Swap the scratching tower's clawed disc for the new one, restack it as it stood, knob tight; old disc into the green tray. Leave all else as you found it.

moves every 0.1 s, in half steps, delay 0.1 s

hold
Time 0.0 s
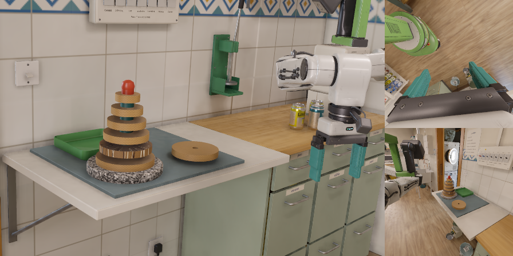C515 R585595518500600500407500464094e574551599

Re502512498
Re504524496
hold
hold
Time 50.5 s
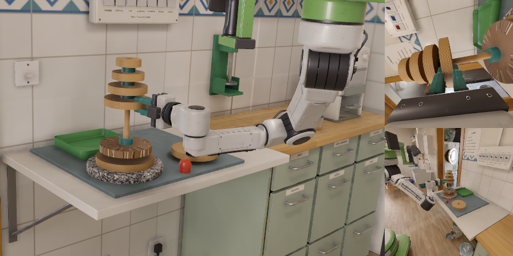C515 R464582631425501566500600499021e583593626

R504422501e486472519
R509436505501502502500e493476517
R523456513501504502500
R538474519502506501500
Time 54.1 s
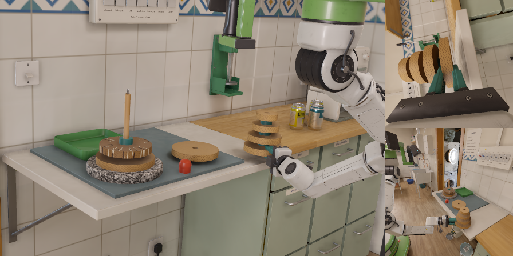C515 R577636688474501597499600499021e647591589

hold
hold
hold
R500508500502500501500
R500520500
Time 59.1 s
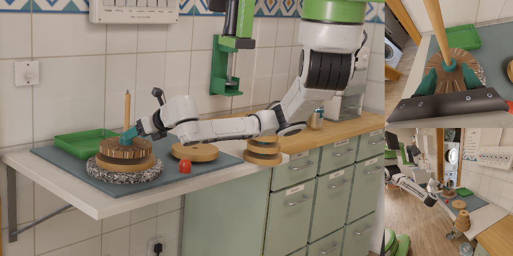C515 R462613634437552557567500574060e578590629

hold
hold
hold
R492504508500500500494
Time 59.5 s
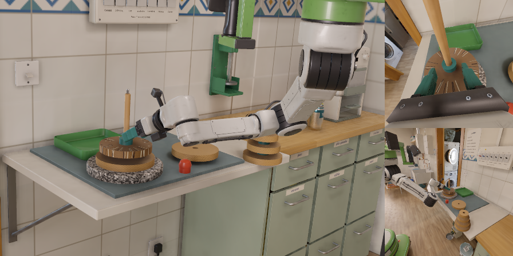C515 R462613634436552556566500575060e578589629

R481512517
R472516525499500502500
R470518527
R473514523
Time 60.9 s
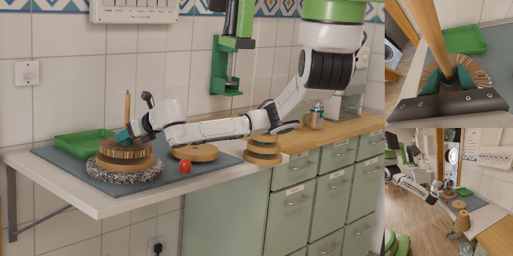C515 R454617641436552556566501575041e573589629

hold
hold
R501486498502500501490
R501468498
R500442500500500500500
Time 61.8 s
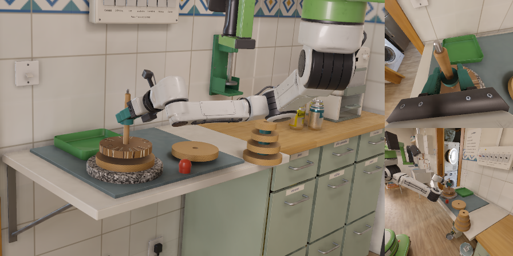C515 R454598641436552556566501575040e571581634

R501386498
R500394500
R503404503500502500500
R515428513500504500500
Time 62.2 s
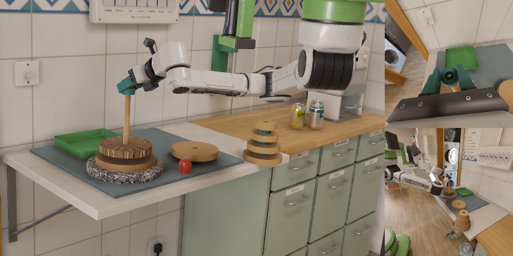C515 R454573642436552557567501575040e567564640

R531454523500508500500
R554482544500514500500
R571500557500518500500
R580522564500522500500
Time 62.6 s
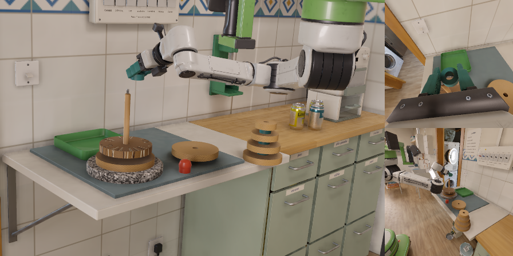C515 R464567650441552562573501568040e575562641

R580538564500524500500
R578552563500524500500
R578558562500524500500
R577560559500526500500
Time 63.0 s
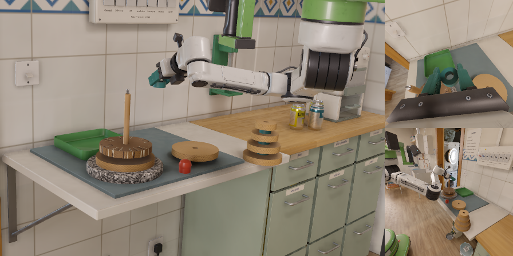C515 R481577663453552571584501555040e589569639

R575560559500526500500
R575562559501526498500
R575564559500524500500
R570568553500522500500
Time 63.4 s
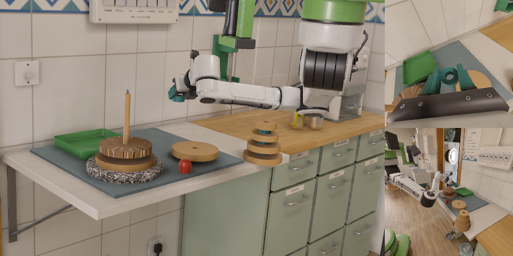C515 R495589674465552578591500540040e597575635

R563576549500520500500
R553586540500518500500
R541592530500514500500
R526592518500508500500
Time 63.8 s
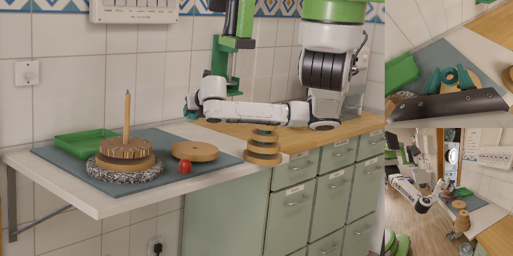C515 R509608684477552582596501526040e606586627

R516584511500504500500
R507564504
R502544501
R500522500
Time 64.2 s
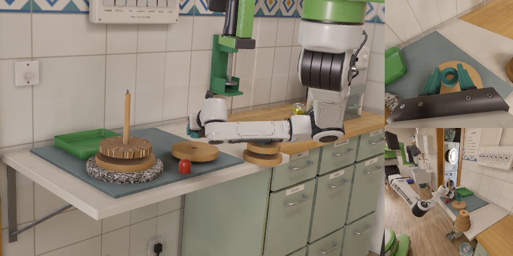C515 R511622685479552583597501525040e606592623

R500506500
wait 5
R500498500
hold
hold
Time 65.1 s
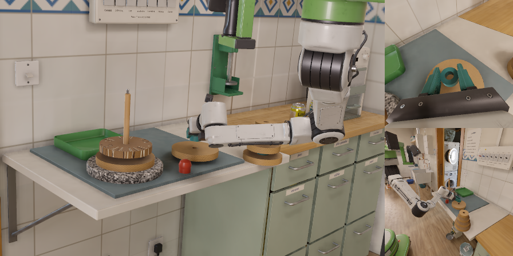C515 R511623685478552583597501525040e606592623

hold
R500508500
R500516500
R502524501
R502528499
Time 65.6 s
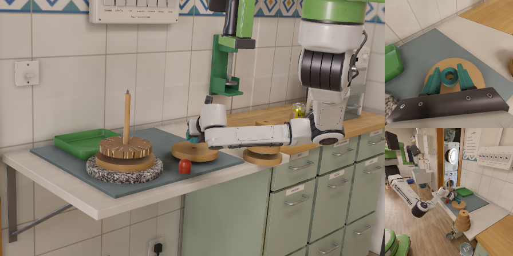C515 R511626686478552583597501525040e606593622

R502526499
R500518500500500500515
hold
R500502500
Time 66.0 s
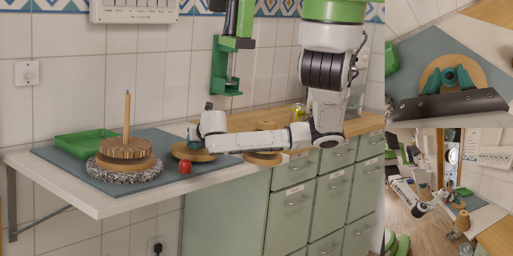C515 R511630686479552583597501525040e606595621

hold
hold
hold
hold
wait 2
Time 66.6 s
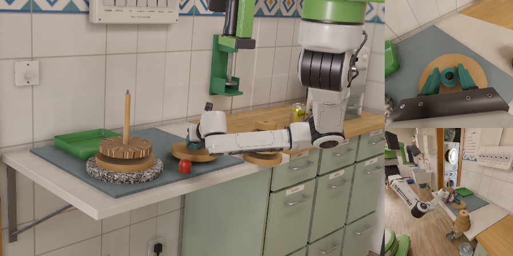C515 R511630686478552583597501525053e606595621

hold
hold
hold
R503492488
R505484474
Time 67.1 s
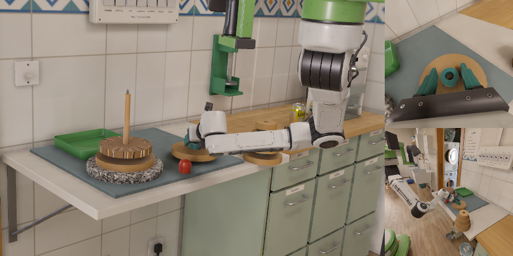C515 R511630685479552583597501525055e606595621

R510474457499502502500
R509468446496502505500
R500472442494500515500
R487480442493500525500
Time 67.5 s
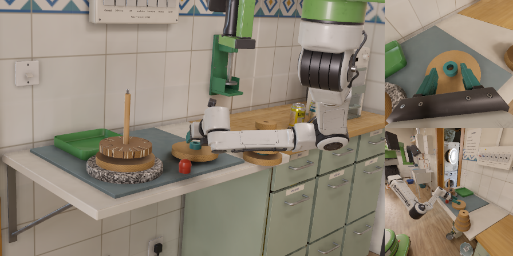C515 R512624674476553582597507524055e610596618

R476484437490500537500
R470482429485500546500
R465482419482500555500
R460482414483500562472
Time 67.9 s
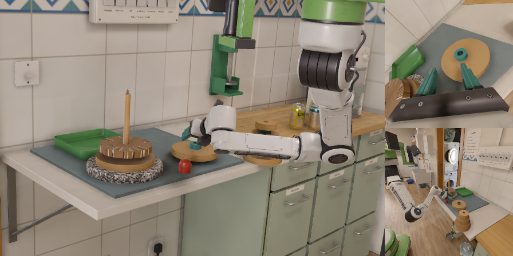C515 R506621660460550577589539522055e612606607

R457486411483500562500
R454490414481500561500e496560405
R449496417481500561500
R446502418482500564500
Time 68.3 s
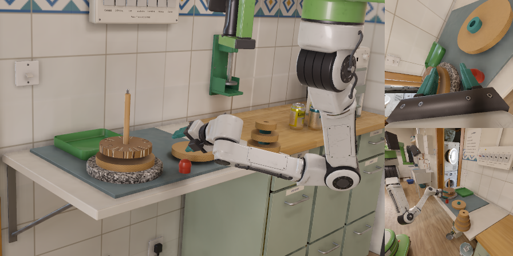C515 R496618641440537571562577513044e611618587

R446508420483500562500
R446512425481498559500e487522442
R450512434483498553500e488510476
R458514444487498546500e487506496
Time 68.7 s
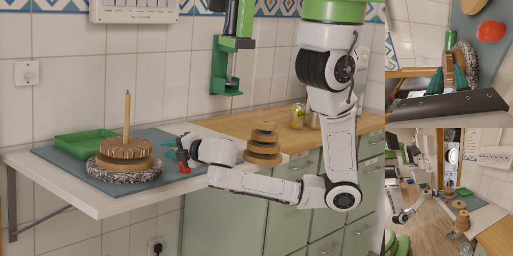C515 R485620626428516568525597502027e608624575

R462512458490498535500e482506505
R467510476491498524500e478504511
R471506498494500515500e475502514
R476506510498500508500e477502508
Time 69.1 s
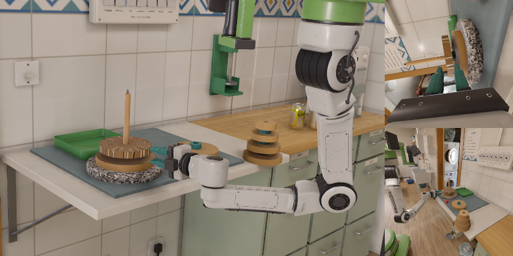C515 R478623620425506566505600497027e604625576

R485504510
hold
hold
hold
hold
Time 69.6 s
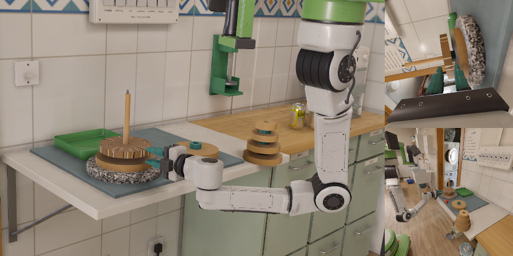C515 R476623622425505566504600497027e602625576

R492500506
R484500512
R479500517
R478500519499500502500
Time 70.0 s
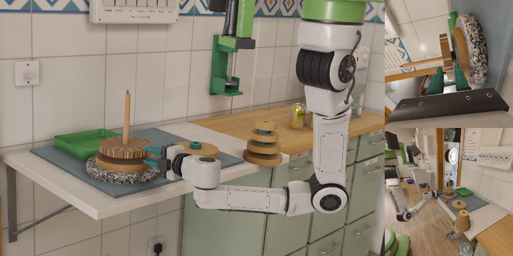C515 R473623623425505566504600497027e600626576

R478500521
R478500521
R481500517502500501500
R484500512503500503500
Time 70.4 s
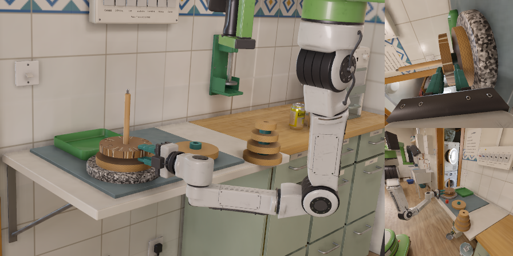C515 R468624628425504566503600497027e593628573

R489498509505500505500
R494498507505500505500
Re494502490
R500500500
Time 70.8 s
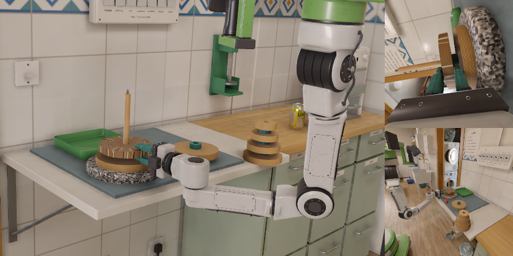C515 R467623630425500566500600500027e591628571

hold
hold
R500500500500500500472
hold
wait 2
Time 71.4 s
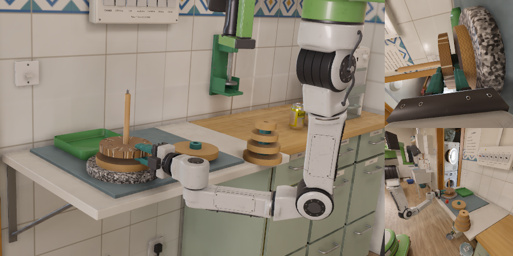C515 R466624630425500566500600500027e590629570

hold
hold
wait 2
R500484500
R500466500
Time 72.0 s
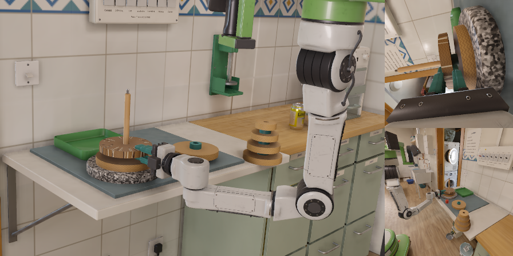C515 R466623630425500566500600500021e590629570

R501442498
R500420500
R500400500501502502500e476504491
R500394500e465506486
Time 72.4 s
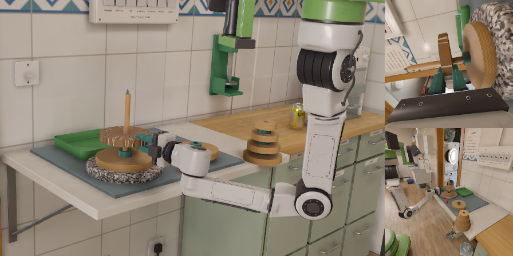C515 R466610630425500566500600500021e587629570

R501410498e463506485
R501434498e467504484
R500446500e461504468
R500448500e463502475
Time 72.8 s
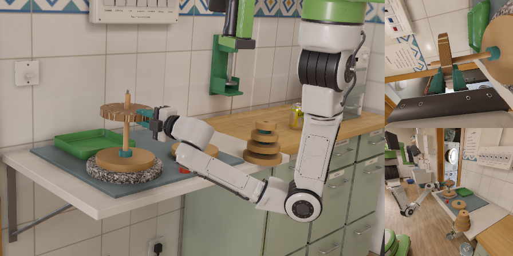C515 R466593629426500567499600500021e580630566

R502444501501500498500e478496525
R502432501e491484576
R500422500e489476599
R499424504e484470595
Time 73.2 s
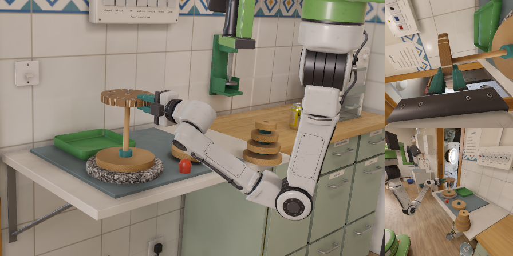C515 R467580630425500567500600500021e576627578

R497430512
R495446534498498499500
R492468558497496495500
R487486582496494493500
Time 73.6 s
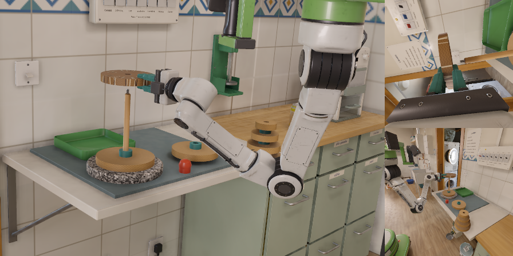C515 R466567635425502566501600499021e573620596

R483496597496492491500
R476504601493490488500
R466516598492490485500
R454530589489488480500
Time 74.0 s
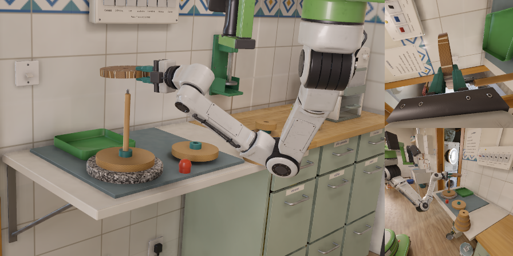C515 R461567655422510561509599495021e575608612

R444544580488484476500e492422579
R437554569487482473500
R434560564485482473500
R433562560483482472500
